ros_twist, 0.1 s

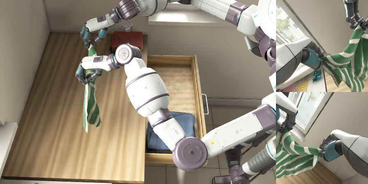R 888 -172 601, 35 0 -94, 92 17 34, 0, tips 22 53 151, 33 68 154, 5 65 152. L 888 31 569, 34 -1 -94, -94 6 -34, 0, tips 23 -51 152, 30 -69 155, 6 -63 152. Base. Camera 682 1061 1618, -1 -67 -74, -100 1 1

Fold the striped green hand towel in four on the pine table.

right_twist: {linear: {x: 0.000, y: 0.000, z: 0.000}, angular: {x: 0.00, y: 0.00, z: 0.00}}
right_gripper: {position: 0.000}
right_thumb: {thumb_x: 0.000, thumb_y: 0.000, thumb_z: 0.000}
right_index: {index_x: 0.000, index_y: 0.000, index_z: 0.000}
right_middle: {middle_x: 0.000, middle_y: 0.000, middle_z: 0.000}
left_twist: {linear: {x: 0.000, y: 0.000, z: 0.000}, angular: {x: 0.00, y: 0.00, z: 0.00}}
left_gripper: {position: 0.000}
left_thumb: {thumb_x: 0.000, thumb_y: 0.000, thumb_z: 0.000}
left_index: {index_x: 0.000, index_y: 0.000, index_z: 0.000}
left_middle: {middle_x: 0.000, middle_y: 0.000, middle_z: 0.000}
cmd_vel: {linear: {x: 0.000, y: 0.000}, angular: {z: 0.00}}
